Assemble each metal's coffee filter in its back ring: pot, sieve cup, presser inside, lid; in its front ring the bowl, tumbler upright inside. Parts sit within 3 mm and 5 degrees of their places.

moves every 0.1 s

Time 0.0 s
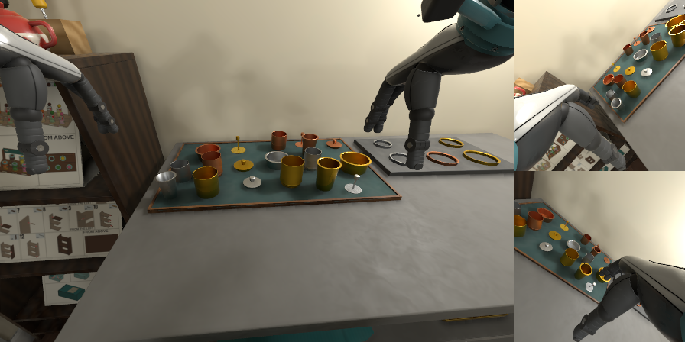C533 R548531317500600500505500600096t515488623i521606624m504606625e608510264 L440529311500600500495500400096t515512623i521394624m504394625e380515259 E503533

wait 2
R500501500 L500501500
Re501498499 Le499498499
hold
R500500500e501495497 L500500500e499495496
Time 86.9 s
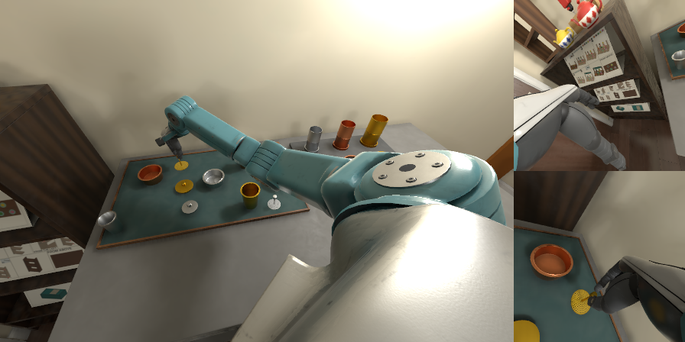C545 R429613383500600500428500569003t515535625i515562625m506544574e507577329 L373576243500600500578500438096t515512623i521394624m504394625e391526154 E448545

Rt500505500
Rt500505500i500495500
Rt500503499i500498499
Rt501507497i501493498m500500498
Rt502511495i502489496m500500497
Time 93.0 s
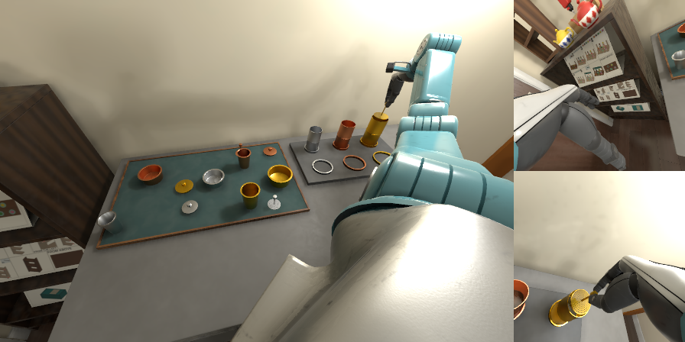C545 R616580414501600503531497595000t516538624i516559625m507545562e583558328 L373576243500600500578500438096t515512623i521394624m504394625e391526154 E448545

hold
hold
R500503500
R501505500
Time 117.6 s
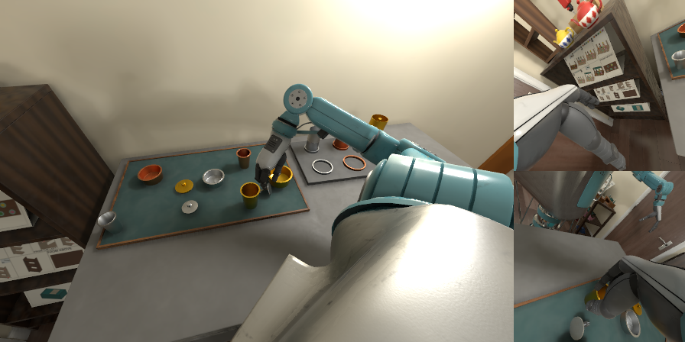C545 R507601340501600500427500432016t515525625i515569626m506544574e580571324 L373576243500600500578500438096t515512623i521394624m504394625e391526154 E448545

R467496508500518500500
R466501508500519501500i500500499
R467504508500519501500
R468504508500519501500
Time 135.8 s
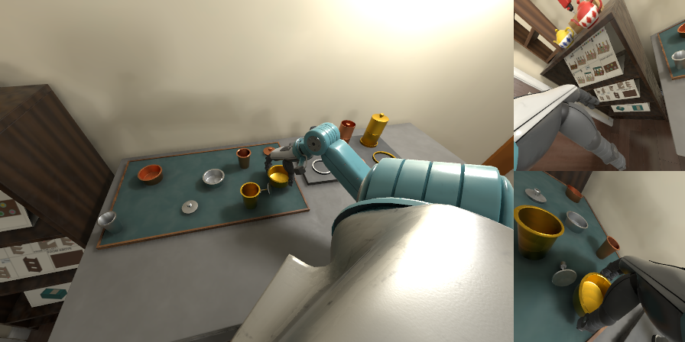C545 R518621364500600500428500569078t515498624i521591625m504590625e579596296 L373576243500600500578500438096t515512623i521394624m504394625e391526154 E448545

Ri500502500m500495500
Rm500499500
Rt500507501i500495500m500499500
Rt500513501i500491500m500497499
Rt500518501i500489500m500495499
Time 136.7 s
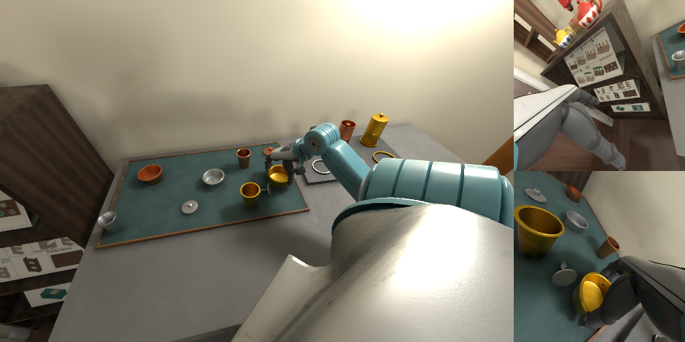C545 R518621364500600500428500569070t515502625i521588625m504588625e579596296 L373576243500600500578500438096t515512623i521394624m504394625e391526154 E448545

R500487500
R500484500
R500484500
R500486500
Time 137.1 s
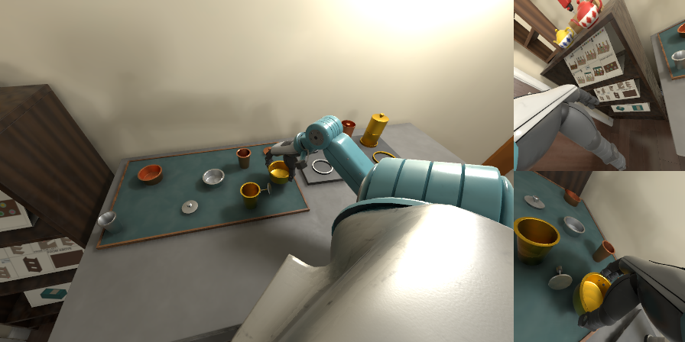C545 R518615364500600500428500569070t516502624i521588625m504587625e579594298 L373576243500600500578500438096t515512623i521394624m504394625e391526154 E448545

R500491500
hold
hold
hold
R504494501500501500500t499514501
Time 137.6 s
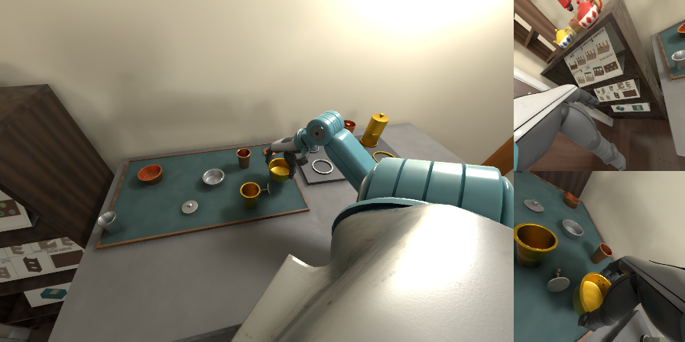C545 R518613364500600500428500569070t516502624i521588625m504587625e580594299 L373576243500600500578500438096t515512623i521394624m504394625e391526154 E448545

R510490503500503500500
R521490505500506500500
R532494508500508500500
R543497510500512500500
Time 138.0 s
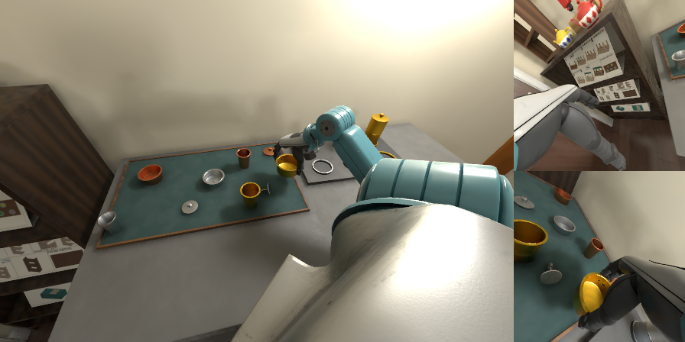C545 R524610365500600500432500573071t514501624i521588625m504587625e582593298 L373576243500600500578500438096t515512623i521394624m504394625e391526154 E448545

R550499512500514500500
R552499512500516500500
R553499512501517499500
R553500513501518499500
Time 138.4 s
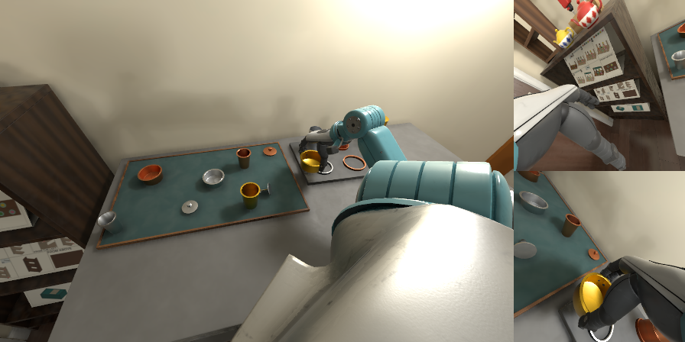C545 R547609371499600500451499587071t514501624i521588625m504587625e585592291 L373576243500600500578500438096t515512623i521394624m504394625e391526154 E448545

R553500513500519499500
R551499513500519499500
R551499512501519499500t501515500
R551499512501519499500
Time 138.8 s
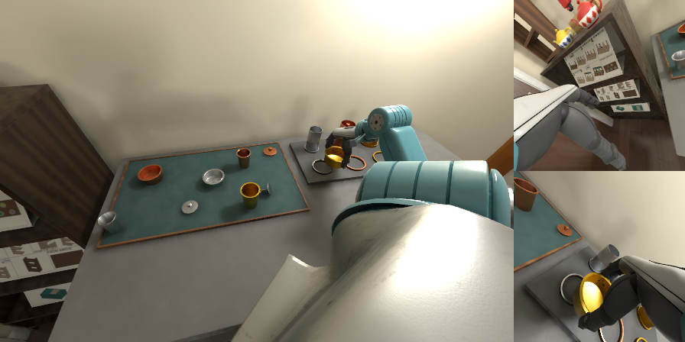C545 R569609376500600501476499597071t514502624i521588625m504587625e587591289 L373576243500600500578500438096t515512623i521394624m504394625e391526154 E448545

R552499512500519499500
R552499513500518499500
R552500513501518499500
R553500513501518499500
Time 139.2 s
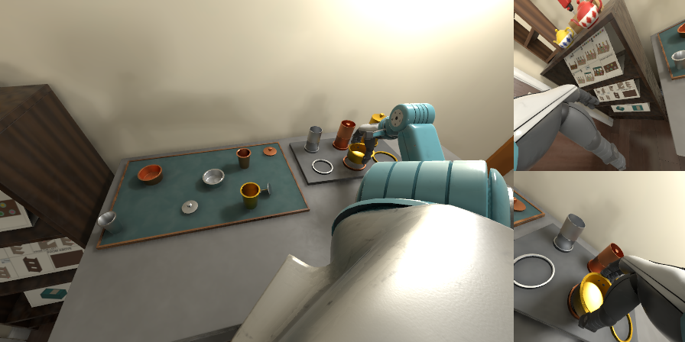C545 R591609381501600501503499600070t515502624i521588625m504587625e589589291 L373576243500600500578500438096t515512623i521394624m504394625e391526154 E448545

R552499513501517499500
R550499512501515499500
R546500512501513499500
R537505509500511499500
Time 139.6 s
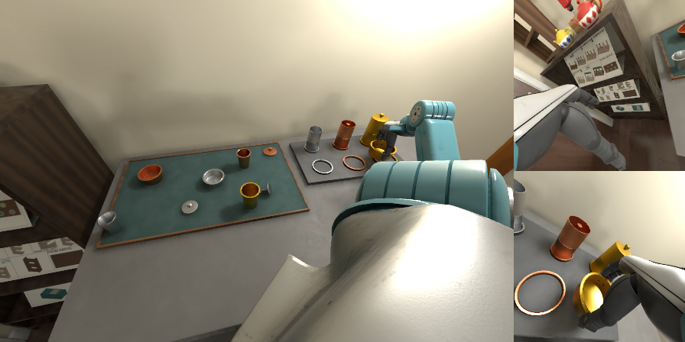C545 R610609385501600501523499597070t515502624i521588625m504587625e591585296 L373576243500600500578500438096t515512623i521394624m504394625e391526154 E448545

R527509507500508499500
R515511504
R505511502
R500507501500501499500
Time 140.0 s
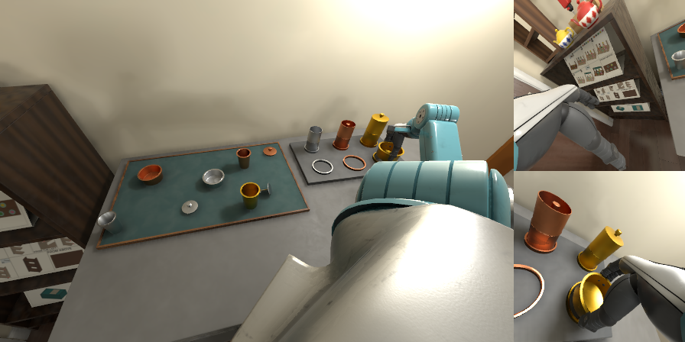C545 R620614388501600501532499595070t515502624i521588625m504587625e591584298 L373576243500600500578500438096t515512623i521394624m504394625e391526154 E448545

R499503500
hold
R500500500
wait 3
R501500500
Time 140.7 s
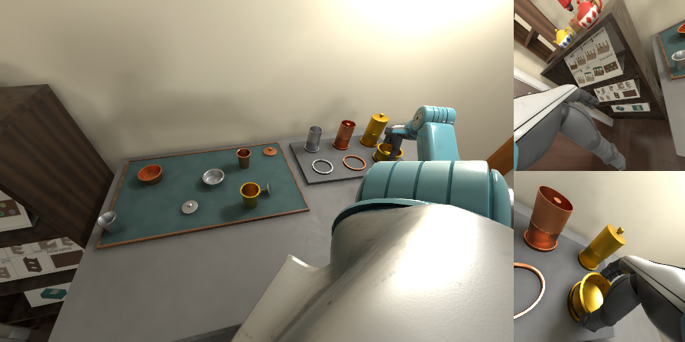C545 R619615388502600501532499595070t515502624i521588625m504587625e590584298 L373576243500600500578500438096t515512623i521394624m504394625e391526154 E448545

R502502501
R502503501
R501504501
R500504501t502515501
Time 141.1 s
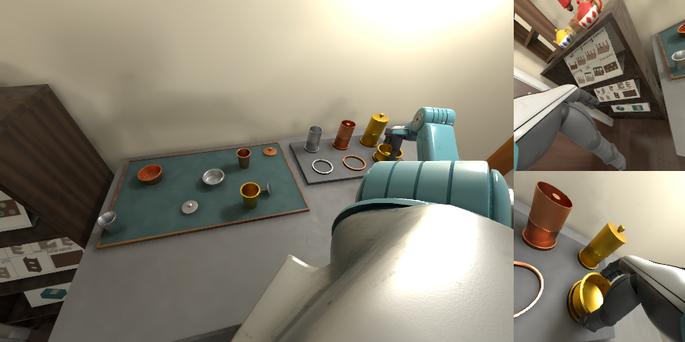C545 R620616388502600501532499595070t515502624i521588625m504587625e590584298 L373576243500600500578500438096t515512623i521394624m504394625e391526154 E448545

R500505500
R500505500
R500505500
R500503500
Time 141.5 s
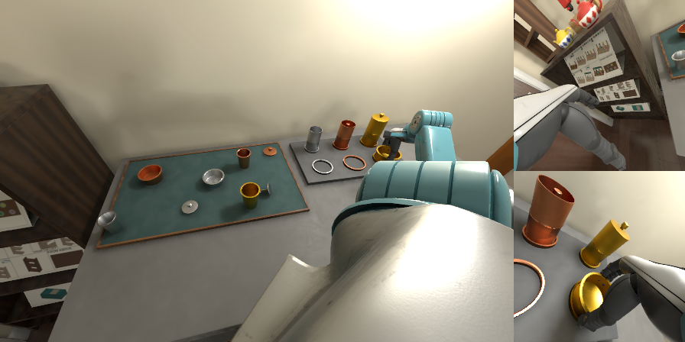C545 R620618388502600501532499595070t516502624i521588625m504587625e590585298 L373576243500600500578500438096t515512623i521394624m504394625e391526154 E448545

hold
hold
R500500500500498500500t500511501i500493501m500495500
R500500500500496500500t500504500i500498500m500498500
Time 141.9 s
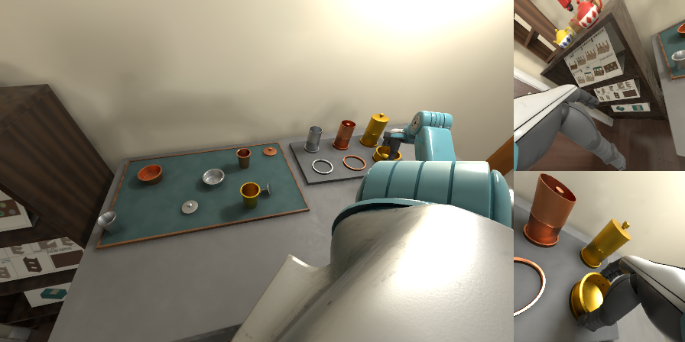C545 R620619388502600501531498595071t516501624i521588625m504587625e590585298 L373576243500600500578500438096t515512623i521394624m504394625e391526154 E448545

Rt500499500i500501500m500501500
Rt500499500i500501500m500501500
Rt500499500i500502500m500502500
Rt500499500i500502500m500502500
Rt500495500i500507500m500507500
Rt500490499i500512500m500513500
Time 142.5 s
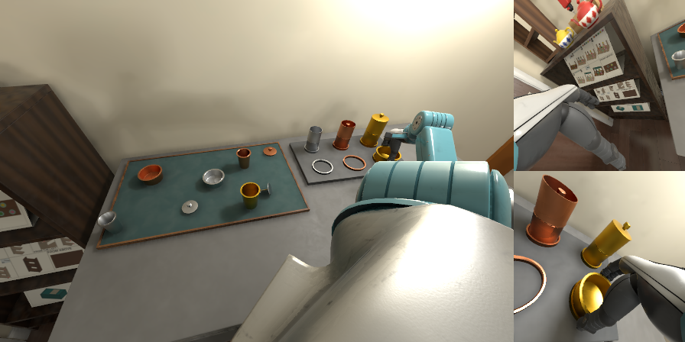C545 R620619388502600501529499596079t516498624i521592625m504591625e590584298 L373576243500600500578500438096t515512623i521394624m504394625e391526154 E448545

Rt500489498i500513499m500514500
R500499500t500494499i500507499
R500495500
R500490500
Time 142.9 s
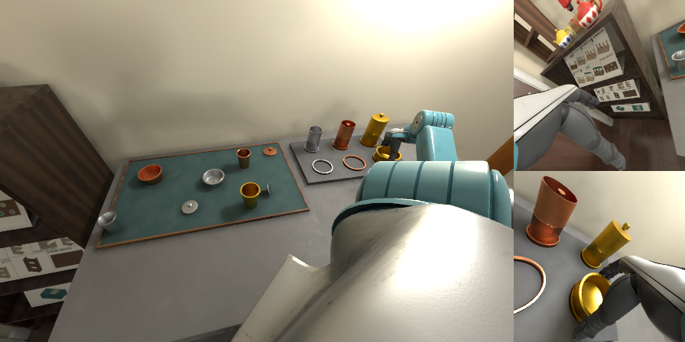C545 R620618388502600501529499596096t515488623i521604625m504605625e590584298 L373576243500600500578500438096t515512623i521394624m504394625e391526154 E448545

R500483500
R500477499
R500477500
R500482500
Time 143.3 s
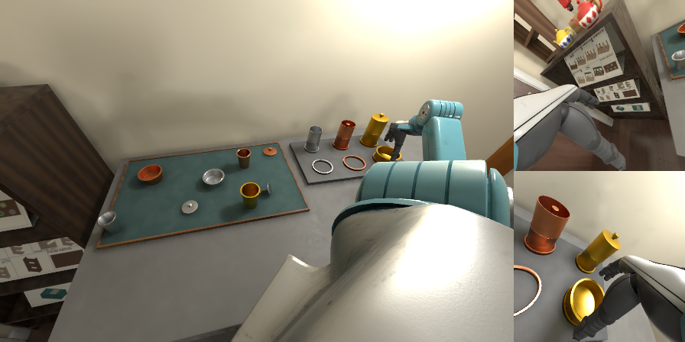C545 R620611388502600501529498596096t515488623i521605624m504605625e592582299 L373576243500600500578500438096t515512623i521394624m504394625e391526154 E448545

R500490500
hold
hold
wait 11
R496495498500498500500t500506502i500496501m500498500
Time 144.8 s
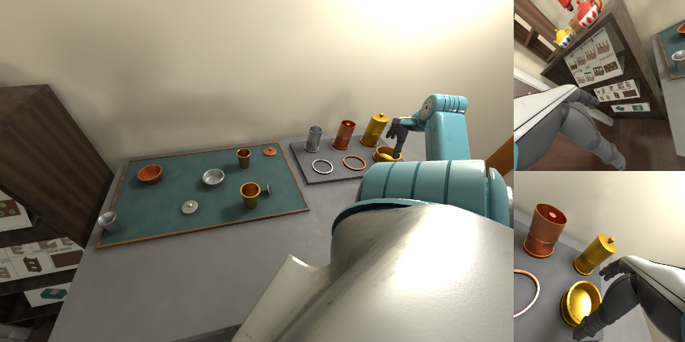C545 R620607388502600501529499596096t515488623i521605624m504605625e592581299 L373576243500600500578500438096t515512623i521394624m504394625e391526154 E448545

R489489496500495500500t500512502i500490501m500493500
R478489491500491500500t500515501i500486501m501488500
R467493486500487500500m500488500
R459496483500484501500t500502499i500497499m500495500
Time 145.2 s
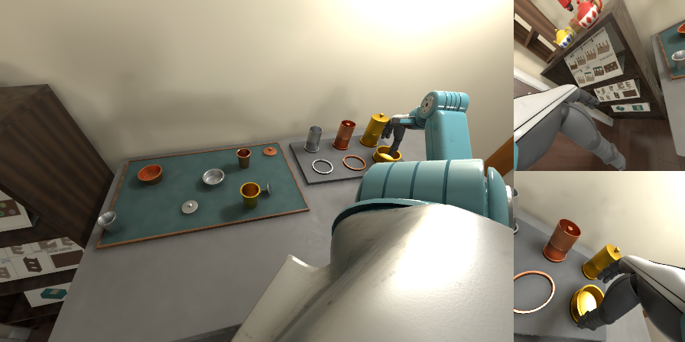C545 R612603385502600501518498598075t516502625i521591626m504594625e593583296 L373576243500600500578500438096t515512623i521394624m504394625e391526154 E448545

R455497482500482501500t500499500i500501500
R454498482499480501500t500505500i500497500m500498500
R455498482499479500500t499503500i500498500m500497500
R457498483499480500500
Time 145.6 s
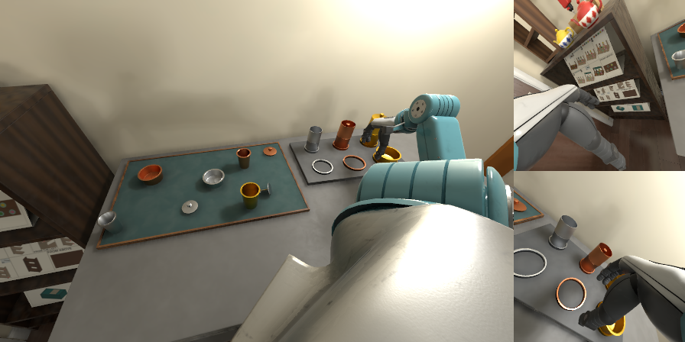C545 R595602379502600502494498600071t516504625i521590626m504592625e591587290 L373576243500600500578500438096t515512623i521394624m504394625e391526154 E448545

R459499483499480501500t500499500
R460498484499480501500t500499500
R461499484499480501500
R461498485500480501500
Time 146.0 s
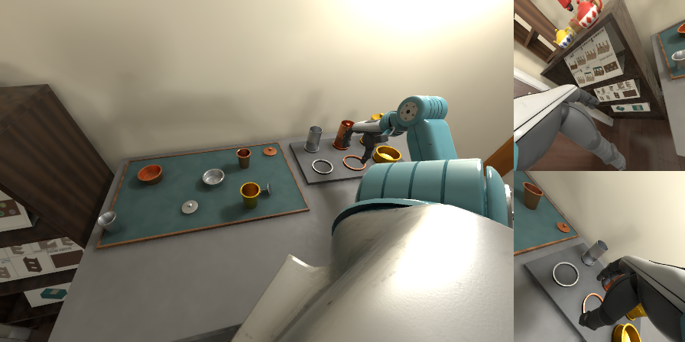C545 R576601371501600502463499593070t515505624i521589625m504590625e591588287 L373576243500600500578500438096t515512623i521394624m504394625e391526154 E448545

R462498485500480501500
R463498485499480500500
R463499485499480500500
R463498485499480501500
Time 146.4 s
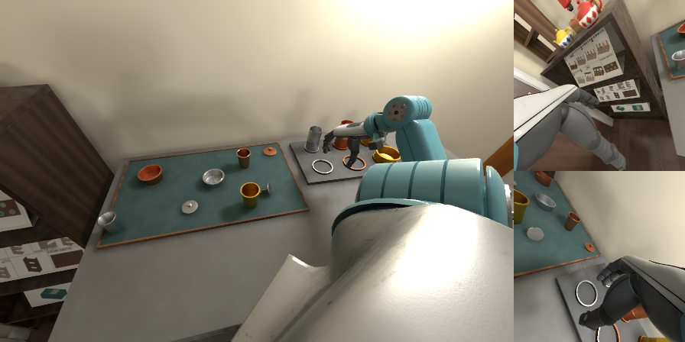C545 R561601365501600502438500579070t515505624i521589625m504590625e591589287 L373576243500600500578500438096t515512623i521394624m504394625e391526154 E448545

R463498486500480501500
R463498486500480500500
R463498485499480500500
R462498485499480501500
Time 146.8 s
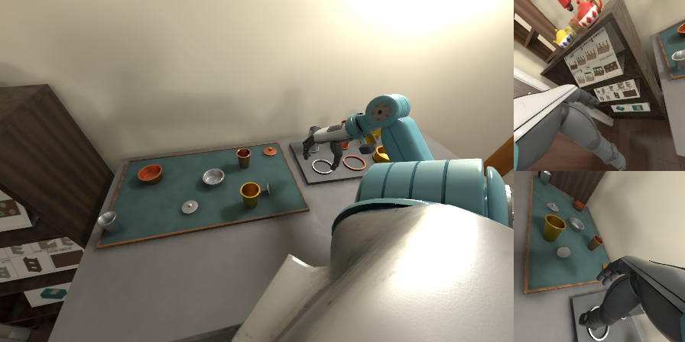C545 R545600359501600501418500558070t515505624i521589625m504590625e590588291 L373576243500600500578500438096t515512623i521394624m504394625e391526154 E448545

R462498485500480501500
R462498485500481501500
R461498484499481500500
R460498484499480500500e491497522
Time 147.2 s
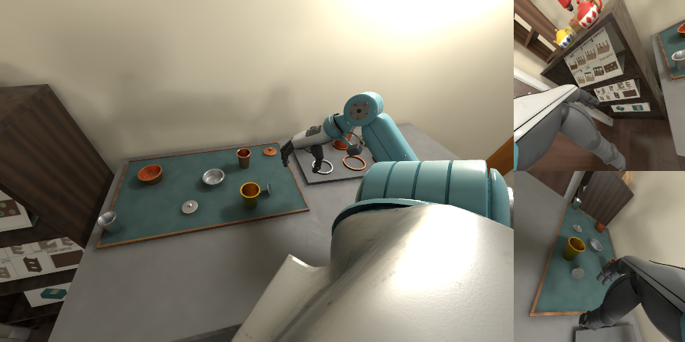C545 R529599352500600501405500532070t515505624i521589625m504590625e589587297 L373576243500600500578500438096t515512623i521394624m504394625e391526154 E448545

R459498484500480500500e490496524
R457497483500480501500
R456497482500481501500
R455497482499481501500
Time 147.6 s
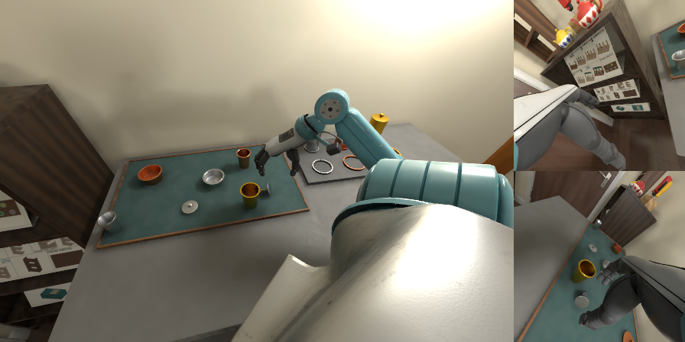C545 R511598345500600501400500504070t515504624i521589625m504590625e584584308 L373576243500600500578500438096t515512623i521394624m504394625e391526154 E448545

R456499483499482501500
R462503485500485501500
R470508488500488501500
R482511493
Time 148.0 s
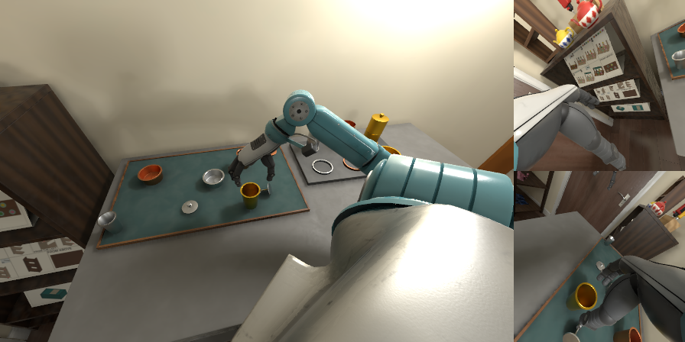C545 R497599339500600501401501484070t515504624i521589625m504590625e578579320 L373576243500600500578500438096t515512623i521394624m504394625e391526154 E448545

R493512498500498501500
R499509500
hold
hold
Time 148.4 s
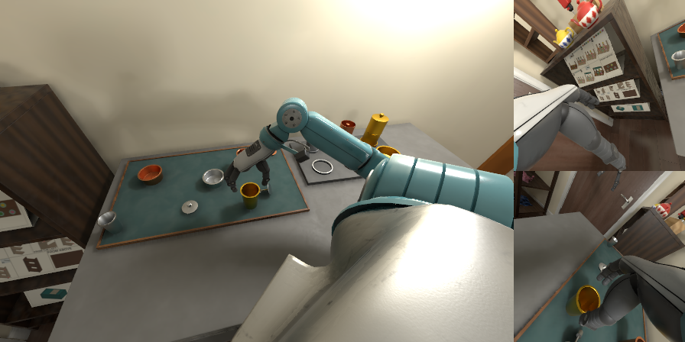C545 R494603338500600501402500480070t515504624i521589625m504590625e577581319 L373576243500600500578500438096t515512623i521394624m504394625e391526154 E448545

hold
R500507500t500505500i500495500m500495500
R500513500499500500500
R501518500i500495500m500495500
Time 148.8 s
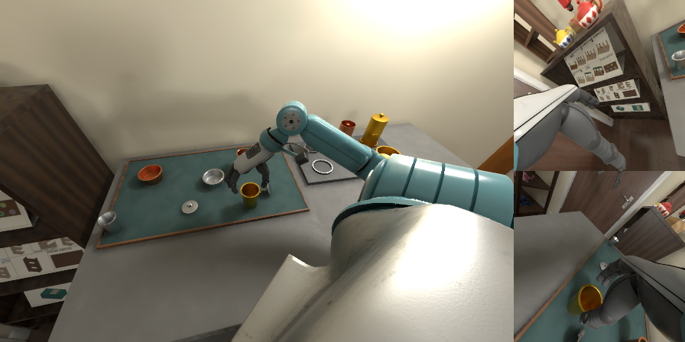C545 R494605338500600501402500480065t515506624i521587625m504587625e578582318 L373576243500600500578500438096t515512623i521394624m504394625e391526154 E448545

R501518500t500504500i500495500m500495500
R500515500t500504500i500495500m500495500
R500511500t500504500i500495500m500495500
R500507500t500504500i500495500m500495500
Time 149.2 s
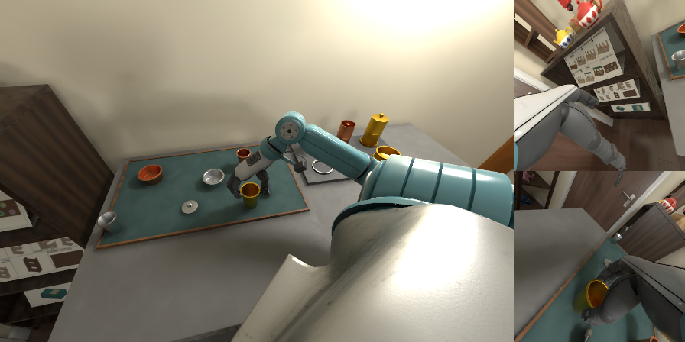C545 R494612338500600500402500480053t515512624i521580625m504581625e578584316 L373576243500600500578500438096t515512623i521394624m504394625e391526154 E448545

Rt500504500i500495500m500495500
Rt500504500i500495500m500495500
Rt500504500i500495500m500495500
Rt500499500i500501500m500495500
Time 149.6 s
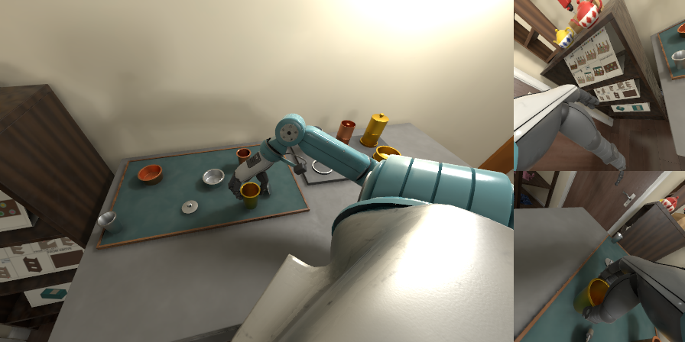C545 R494613338500600500402500480045t515515625i521575625m504575626e578584315 L373576243500600500578500438096t515512623i521394624m504394625e391526154 E448545

Rt500503500i500499500m500499500
Rt500509499i500495499m500498499
Rt501516497i500490498m500497498
Rt501517497i500490498m500495498
